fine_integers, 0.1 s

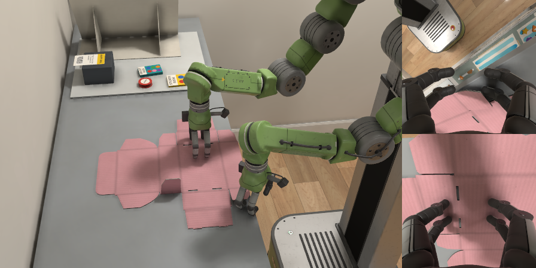R 537 -52 16, 1 0 -100, 0 100 0, 70, tips 18 -43 145, 18 43 145, -18 43 145, -18 -43 145. L 406 187 0, -7 -8 -99, 63 77 -10, 48, tips 19 32 130, 18 -32 131, -18 -32 131, -18 30 130. Base. Camera 668 1069 987, -9 -77 -63, -99 12 0
53680,-5182,1634,13,31354,37,7045,1841,-4334,14500,1842,4310,14523,-1842,4314,14506,-1842,-4311,14526,40585,18703,36,-10354,-29208,1509,4815,1884,3203,13012,1842,-3213,13081,-1842,-3214,13099,-1842,3049,13012,0,0,0

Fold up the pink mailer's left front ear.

53512,-5223,818,-27,31426,32,6886,1841,-4359,14501,1842,4139,14598,-1842,4362,14442,-1842,-3617,14526,40588,17226,283,-10347,-29198,1524,4739,1885,3196,13015,1842,-3222,13076,-1842,-3262,13086,-1842,3249,13112,-2,-3,1
